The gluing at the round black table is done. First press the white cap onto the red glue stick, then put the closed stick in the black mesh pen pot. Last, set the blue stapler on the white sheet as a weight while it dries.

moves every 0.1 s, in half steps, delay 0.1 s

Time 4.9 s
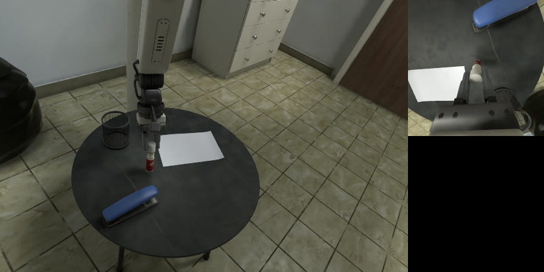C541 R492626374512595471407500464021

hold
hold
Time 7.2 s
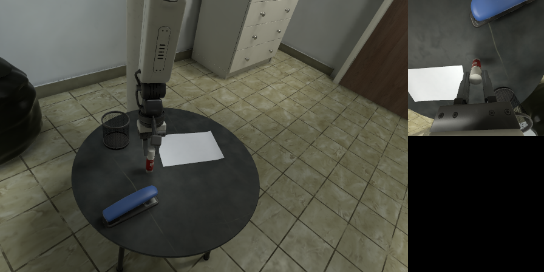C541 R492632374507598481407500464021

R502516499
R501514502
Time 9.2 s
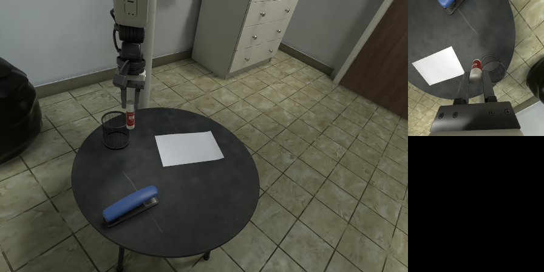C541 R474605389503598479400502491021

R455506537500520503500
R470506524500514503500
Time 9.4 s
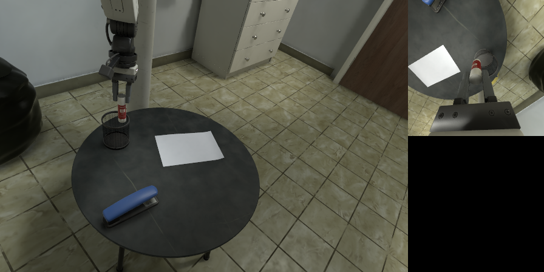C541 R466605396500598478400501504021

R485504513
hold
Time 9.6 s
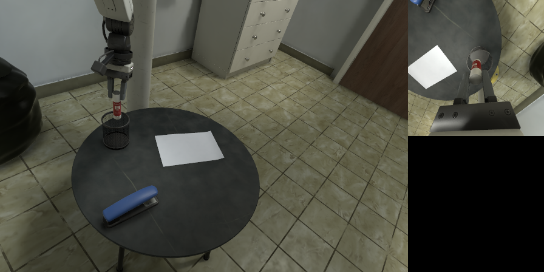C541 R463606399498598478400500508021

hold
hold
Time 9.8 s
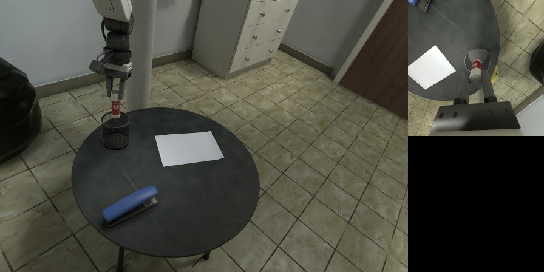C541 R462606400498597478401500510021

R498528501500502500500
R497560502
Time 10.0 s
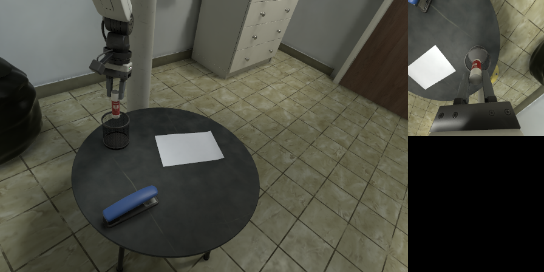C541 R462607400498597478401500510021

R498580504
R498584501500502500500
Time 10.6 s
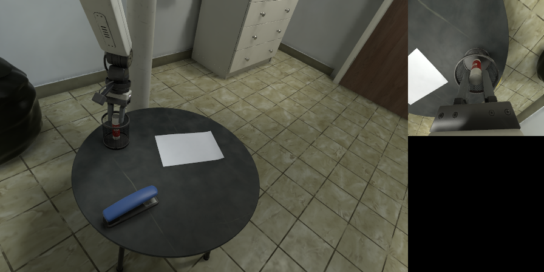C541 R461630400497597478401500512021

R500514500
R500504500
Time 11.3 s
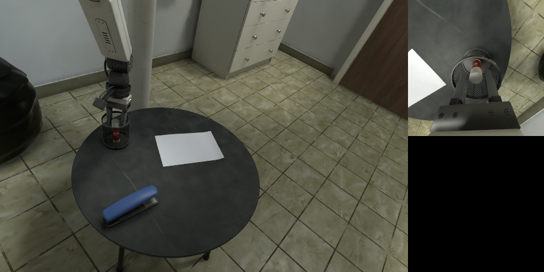C541 R461633400497597478401500512031

hold
hold
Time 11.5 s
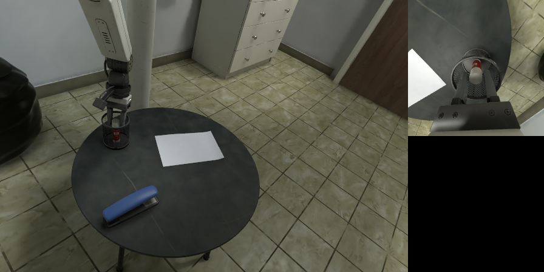C541 R461633400497597478401500512027

hold
R500476500
R502450496502500499504
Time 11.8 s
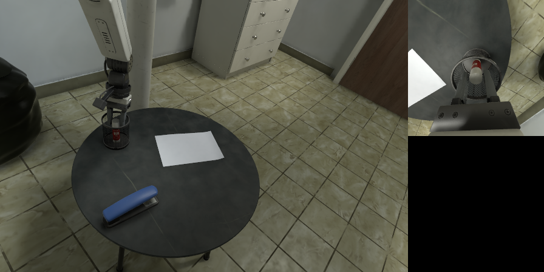C541 R461632400497597478401500512027

R511434477502508496500
R522434455503518493511
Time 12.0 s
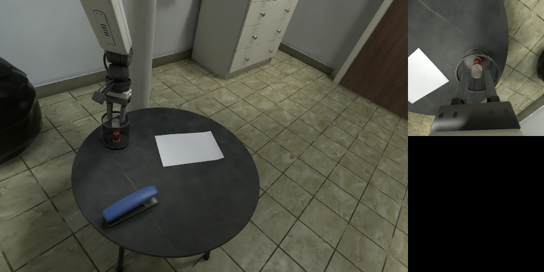C541 R462626399498598478401501512027

R534456434505526489500
R543484418506532488517
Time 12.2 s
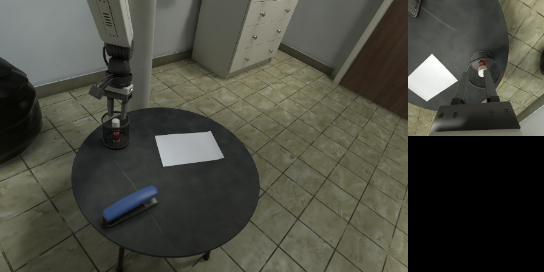C541 R464619394499598480402503521027

R546498409505536489500
R546500409506538491513
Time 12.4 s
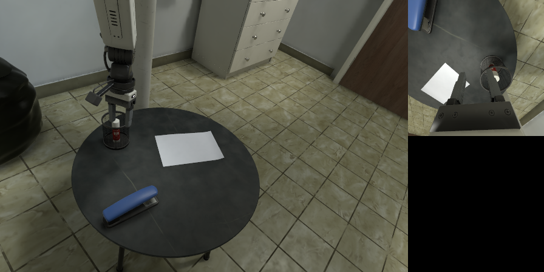C541 R469618384501598482406507533044

R544500410507538493500
R546500409507536493506
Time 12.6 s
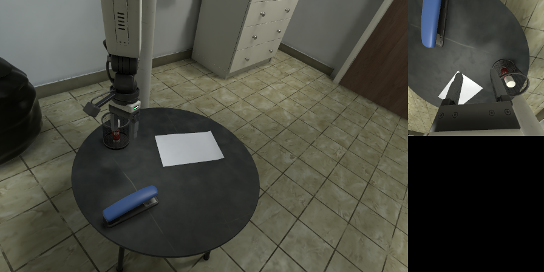C541 R473618377501599483410509543051

R546500409507536493500
R544502410507536495507
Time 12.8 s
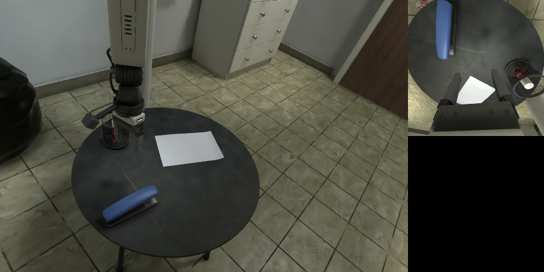C541 R479618364502599486419510558057

R544510413507536495500
R543522418507534495500
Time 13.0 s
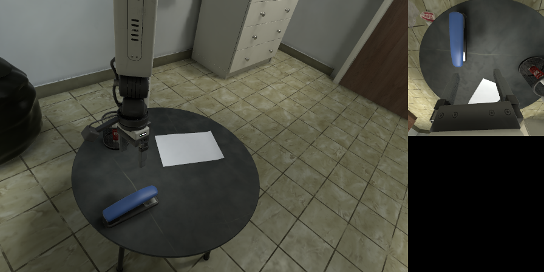C541 R484618354502599489428509568064

R531542436505526497500
R520556459503518498500
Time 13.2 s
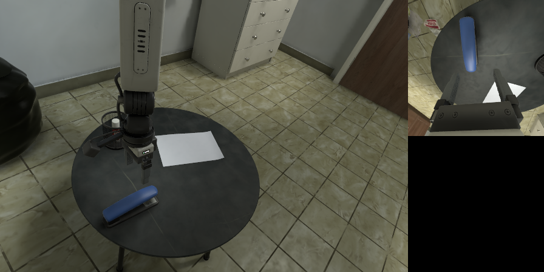C541 R488621346502600491437509577064

R511554480
R504540492
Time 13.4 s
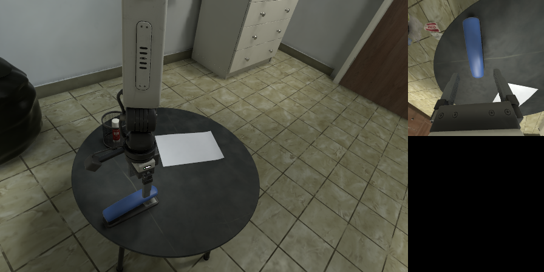C541 R490628342502600492441508581064

R500522497
hold
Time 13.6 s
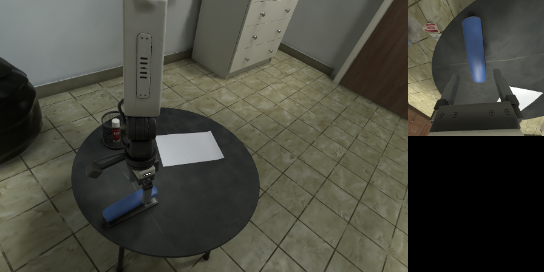C541 R490632342502600492441508581064

hold
hold
R496524498
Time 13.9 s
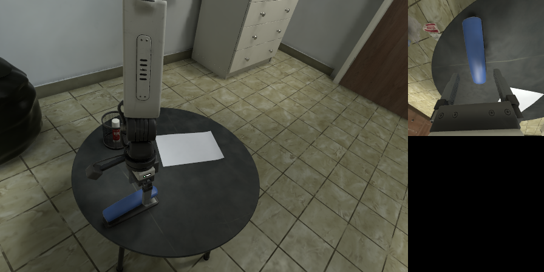C541 R490632342502600492441508580064

R494548495
R493552497
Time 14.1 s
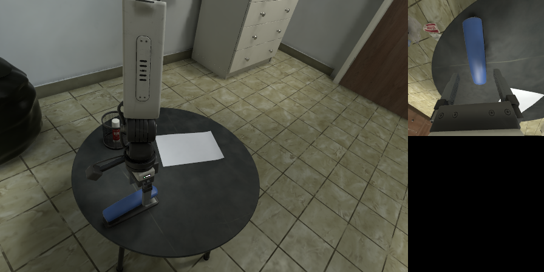C541 R490634342502600491441508580064

R496540498
R499522498
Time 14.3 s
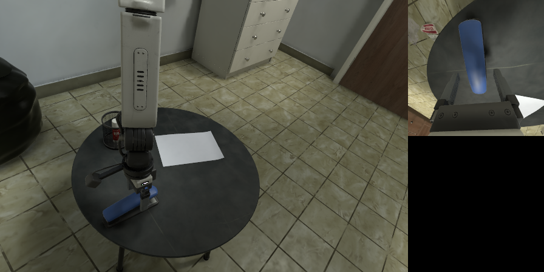C541 R489638341502600492441508580064

hold
hold
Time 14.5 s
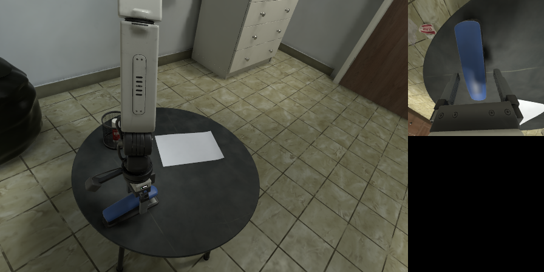C541 R489642341502600492441508580064

hold
R500500500500500500460
R501500502500500500460
R501500502500500500460
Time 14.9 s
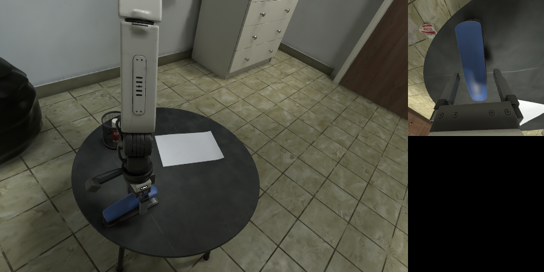C541 R489642341502600492441508580064

R500500500
R500500500500500500460
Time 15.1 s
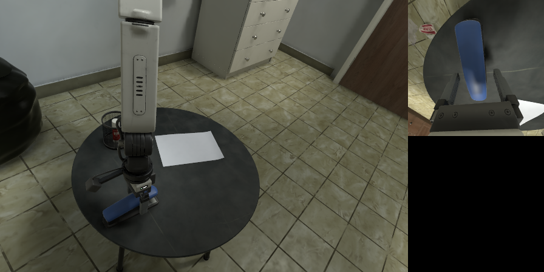C541 R489642341502600492441508580062

R500500500501500502460
hold
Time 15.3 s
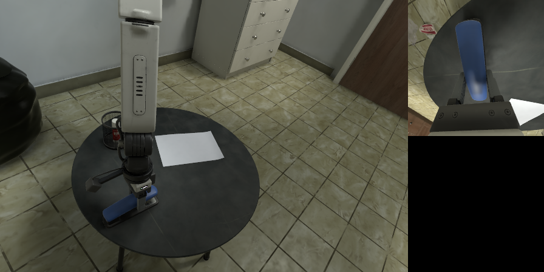C541 R489642341502600491441508580036

hold
R498498501
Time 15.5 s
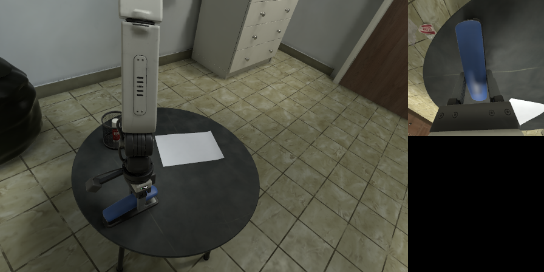C541 R489642341502600492441508580036

R500486503
R502470503
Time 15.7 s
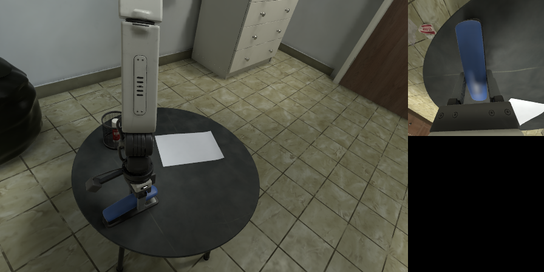C541 R489642341502600492441507580036

R505460504
R514462527500496500500
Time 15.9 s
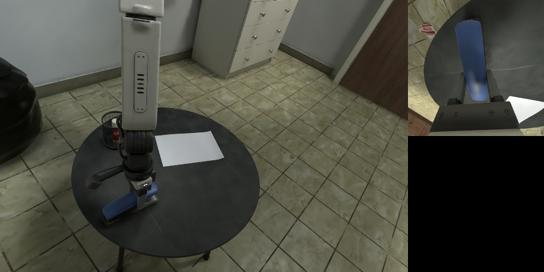C541 R489641342502600492441508580036

R527468555499494498500
R536476575500492500500
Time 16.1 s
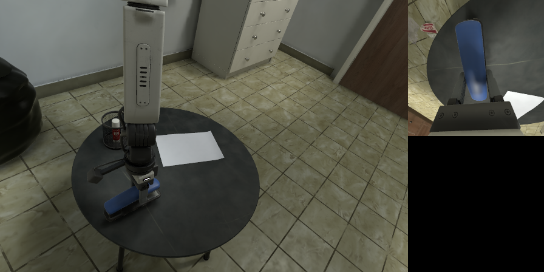C541 R489636343502600492441508580036

R541488586500490500500
R545496595500488500500
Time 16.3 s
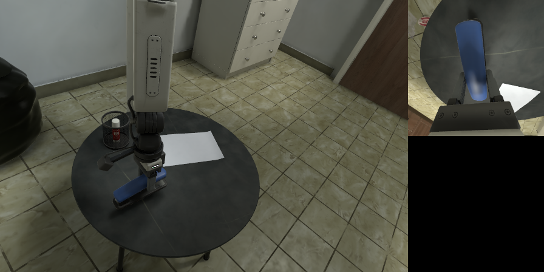C541 R494633352503600492438508578036

R546500600502488499500
R547500597502488499500
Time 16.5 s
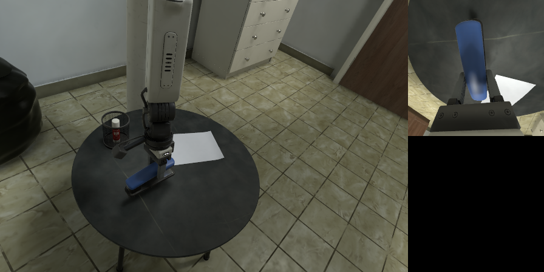C541 R499632362503600492435508575036

R547500597502488499500
R547500597502490499500
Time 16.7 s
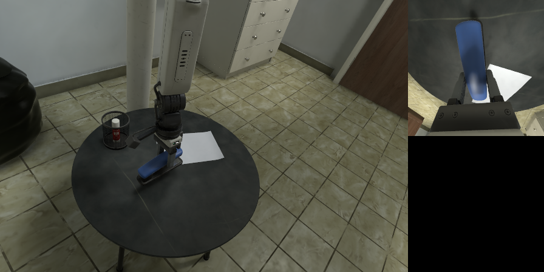C541 R504632373504600492431508572036

R547502597500490497500
R544506594502488496500
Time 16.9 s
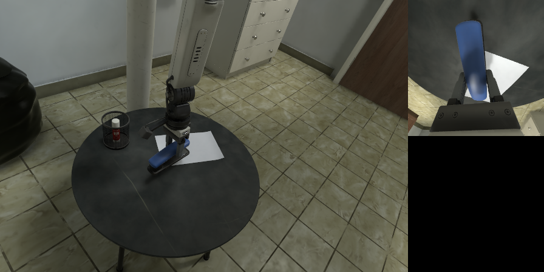C541 R508632380505600493429508570036

R540514584503490498500
R531524568502492499500
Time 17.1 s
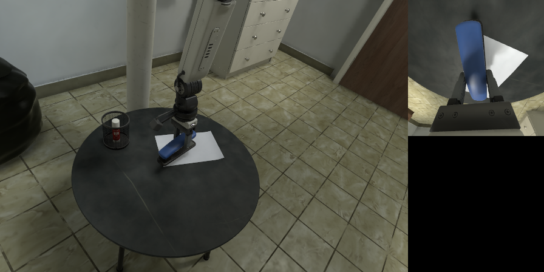C541 R514633393506600493426509566036

R524532547502494499500
R515534531
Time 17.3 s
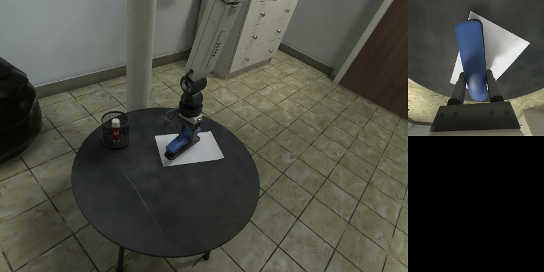C541 R518636401507600494424509564036

R508530514
R501520504
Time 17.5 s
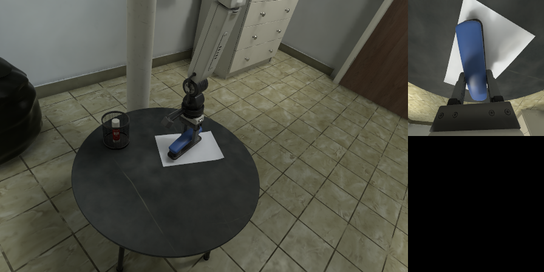C541 R520639404507600495423509563036

R500508500
hold
